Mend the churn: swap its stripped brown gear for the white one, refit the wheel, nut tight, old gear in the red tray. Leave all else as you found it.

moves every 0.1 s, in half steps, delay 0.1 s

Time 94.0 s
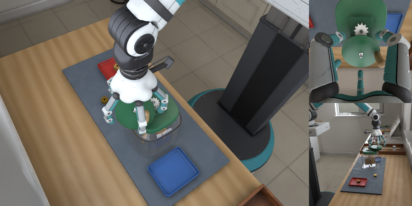C556 R494637335500600500467500406115t500435646i563479647m539553646r461553646l437479647e563516383

R500446502t500507500i489504500m493490500r507490500l511504500
R499448504500498500500i489504500m493490500r507490500l511504500
R490452516500492500500t500504500i489503500m493490500r507490500l511504500
R478460530500486500500t500506500i489503500m493490500r507490500l511504500
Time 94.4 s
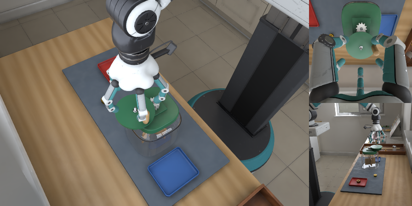C556 R494625336500600500468500405092t500443646i551484647m531542646r469542646l449484647e566510385

R466472545500478500500t500509500i488504500m493491500r507490500l512504500
R458484557500470500500t500510500i488504500m493491500r507490500l512504500
R456498561500466500500t500511500i488504500m493491500r507491500l512503500
R458510559500466500500t500511500i489504500m493491500r507491500l511503500
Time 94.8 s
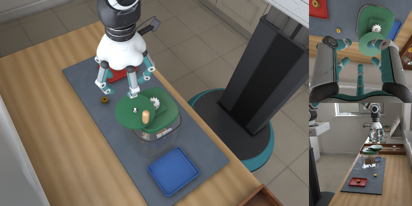C556 R486621346500600500487500401067t500453646i537488647m523532646r477531647l463488647e565509390

R461520552500466500500t500512500i489503500m494491500r506492500l510503500
R465532550500464500500t500511500i494502500m497496500r503496500l505502500
R468544545500464500500t500511500i496501500m498496500r502497500l504502500
R472556541500466502500t500503499i493502498m496495498r504495498l507502498
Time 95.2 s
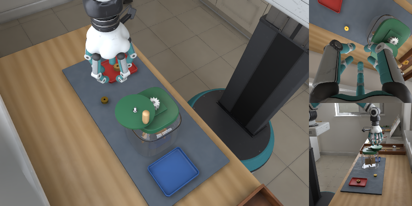C556 R478627357501600499514499401044t500467647i527491647m517523647r483523647l473491647e559512394

R475568536500466502500t500510495i482506491m489484491r512484491l519506491
R477576534500464502500t500502500i500501500m500500501r500499500l501500500
R478580532500464502500t500504499i497501498m498497499r502497499l504501498
R478580530500466500500t500510496i490503494m494491494r506491494l510503494
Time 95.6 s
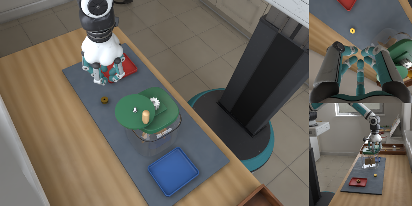C556 R472642365500600500540500408026t500474645i518494643m511515644r489515643l483494644e552521396

R478580532500466500500t500498501i506498502m503505502r497505502l494498502
R480580531500466502500t500497503
R482572529500468502500i512496506
R483562525500472502500
